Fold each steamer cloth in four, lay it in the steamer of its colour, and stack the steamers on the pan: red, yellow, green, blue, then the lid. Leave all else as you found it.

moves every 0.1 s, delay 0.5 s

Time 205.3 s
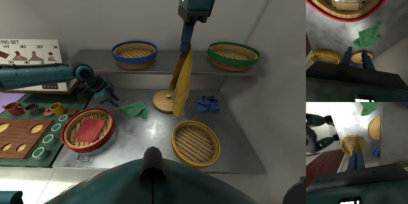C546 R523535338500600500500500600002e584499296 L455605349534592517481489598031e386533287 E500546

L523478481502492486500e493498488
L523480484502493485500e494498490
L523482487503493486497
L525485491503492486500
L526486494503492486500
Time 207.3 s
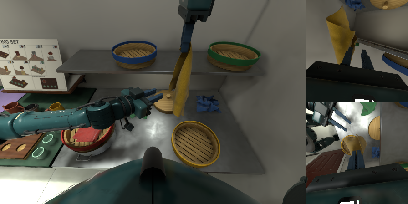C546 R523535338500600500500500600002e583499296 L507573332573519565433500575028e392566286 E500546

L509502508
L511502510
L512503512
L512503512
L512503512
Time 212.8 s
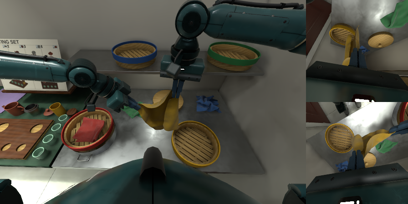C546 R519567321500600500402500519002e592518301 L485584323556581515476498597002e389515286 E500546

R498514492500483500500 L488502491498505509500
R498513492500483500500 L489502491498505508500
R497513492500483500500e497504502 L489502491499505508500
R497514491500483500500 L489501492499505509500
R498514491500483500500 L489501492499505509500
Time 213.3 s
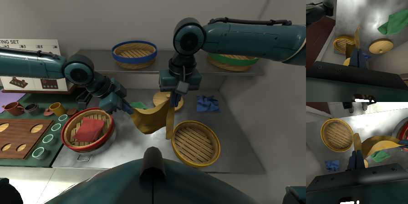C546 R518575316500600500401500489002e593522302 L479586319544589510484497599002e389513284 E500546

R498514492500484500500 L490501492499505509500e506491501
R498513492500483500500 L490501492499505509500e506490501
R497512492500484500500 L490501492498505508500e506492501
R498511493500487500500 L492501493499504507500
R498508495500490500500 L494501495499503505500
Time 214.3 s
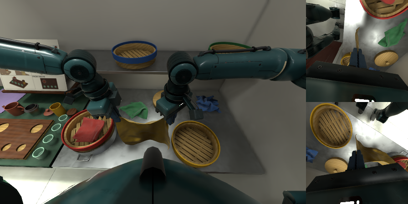C546 R516589308500600500424500435002e591530304 L468587310517599500502500600002e393506285 E500546

hold
hold
hold
hold
hold
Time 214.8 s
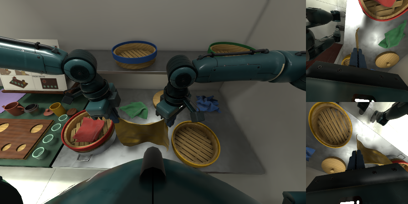C546 R516590307500600500427500432002e591531304 L467587309514599499503500600002e393506285 E500546

hold
hold
hold
hold
hold
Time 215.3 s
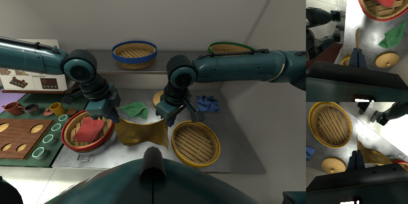C546 R516590307500600500427500432002e591531304 L467587309515599499503500600002e393506285 E500546

hold
R500504501 L498506500
R500509502 L496512501
R500514503 L494519503500501501500
R501517505 L493522506e497515506
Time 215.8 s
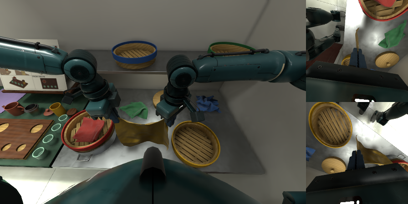C546 R516590307500600500427500432002e591531304 L467587309515599499503500600002e393506285 E500546

R501519507501500500500 L494524507e496520507
R501520509 L495523509e497519507
R500519512 L496521512
R501519515 L497520514
R502519517 L498519517
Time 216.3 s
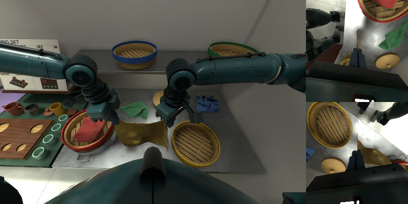C546 R516592308500600500427500432002e591532304 L466590310514599499503500600002e393508286 E500546

R502518520 L499518520e505514509
R502518521 L499518521e504519509
R502518521 L499518521
R502518520500500499500 L499518521
R502518519 L499518520
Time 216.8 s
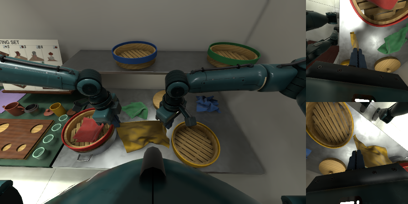C546 R516602313500600500427500432002e590538305 L463602314514599499504500600002e393517290 E500546

R502518520 L499518520
R503518520e494505502 L499517520
R503518520 L499517520
R502517520 L499518520
R502518520 L499518520
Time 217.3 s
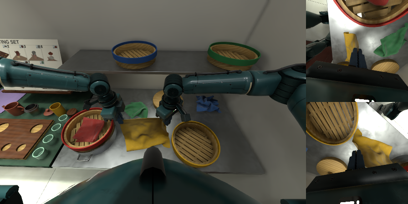C546 R516612324500600500427500432002e588543305 L463612325514599499504500600002e396525295 E500546

R503518520 L499518520
R503518520 L499517520
R503517520 L500517520
R503517520 L500517521e514511508
R503517520 L499517520
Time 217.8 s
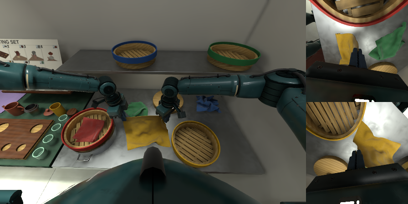C546 R517622334500600500427500432002e584547307 L463622336514599499504500600002e401531299 E500546

R502514517 L499514517
R502509512 L498509512
R502504507 L498505507
R502501503 L498501503
hold
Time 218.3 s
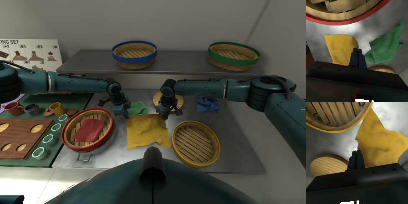C546 R517630343500600500427500432002e579552308 L464630345514599499504500600002e407539303 E500546

hold
R502499500 L498499500
R502494498 L498494498
R502488495e504489501 L498488495
R501480492 L497480491500499500500
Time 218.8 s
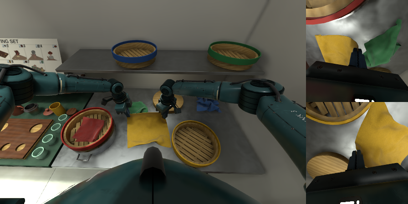C546 R517634349500600500427500432002e575555308 L464635351514599499504500600002e411542305 E500546

R500475489 L497475489
R500474486500501500500 L497474486
R500474486 L497473486
R500474485 L497473485500500501500
R500474485 L497474484e488481491
R500475484 L497476483e489481491
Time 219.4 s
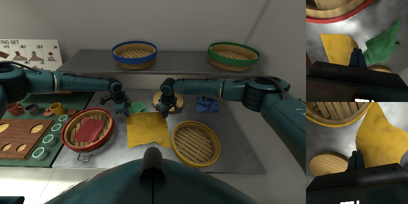C546 R517630347500600500427500432002e577552308 L464630348514599500504500600002e409540304 E500546

R500475483 L497476482
R500475482 L498476481
R500475481 L498475481
R500475480 L498475480
R500476479 L498476479
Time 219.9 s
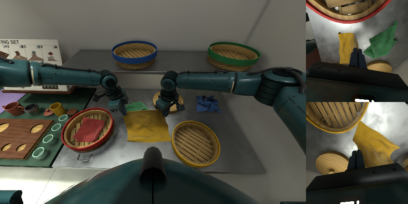C546 R516617339500600501427501432002e582546307 L463617341514599500503499600002e402531300 E500546

R500477478e507485497 L498477477e493493491
R500478478 L498478477e490486487
R500480477 L498481477e491485487
R500482476 L498483476
R500485475 L498485475
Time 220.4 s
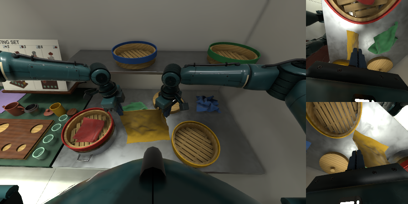C546 R516605329500600501427500432002e586540306 L463605331514599500503499600002e396524295 E500546

R499488475 L498487475
R499489474 L498490474
R499490473 L498491473
R500491472 L498492471e492494488
R499492471 L498492470
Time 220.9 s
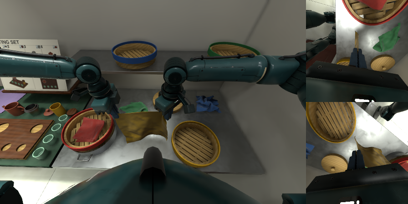C546 R515595318500600501427501432002e589534305 L462595320514599500503499600002e391518288 E500546

R499493470e500491500 L498493470
R499495470 L498495470
R499496474 L498497474
R500498481 L499498481
R500499490 L499499490
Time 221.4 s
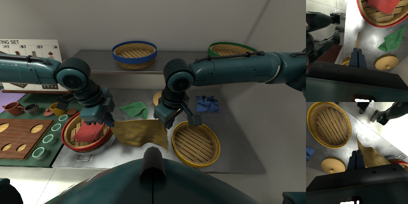C546 R514591305500600501427501432002e590531305 L461591306514599500503499600002e386516282 E500546

R501500496 L500500496
hold
hold
hold
hold
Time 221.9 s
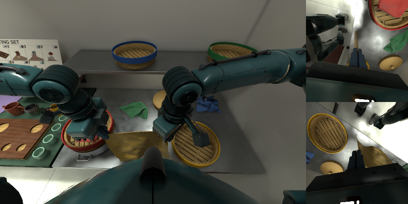C546 R514589292501600501427501432002e588528305 L461589294514599500503499600002e383515278 E500546

hold
hold
R500500500500500501500
hold
hold
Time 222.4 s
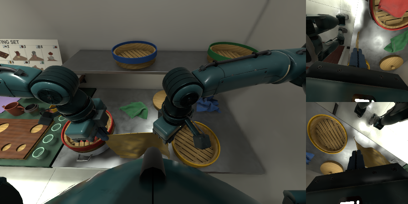C546 R514589292501600500427501432002e588528305 L461589294514599500503500600002e383515277 E500546

hold
hold
hold
hold
hold
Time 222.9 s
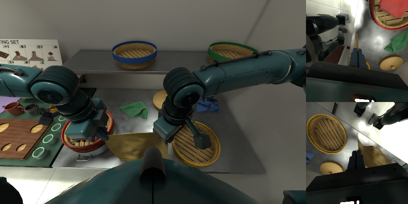C546 R514589292500600500427500432002e588529305 L461589294514599500503500600002e383515277 E500546

hold
hold
hold
hold
hold
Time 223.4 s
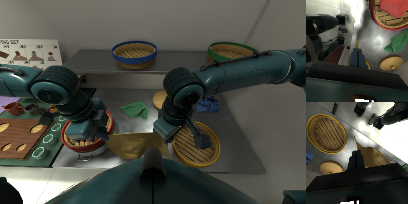C546 R514589292500600500427500432002e588529305 L461589294514599500503500600002e383515277 E500546

hold
hold
hold
hold
hold
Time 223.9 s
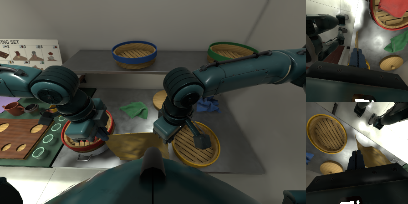C546 R514589292500600500427500432002e588529305 L461589294514599500503500600002e383515277 E500546

hold
hold
hold
hold
hold
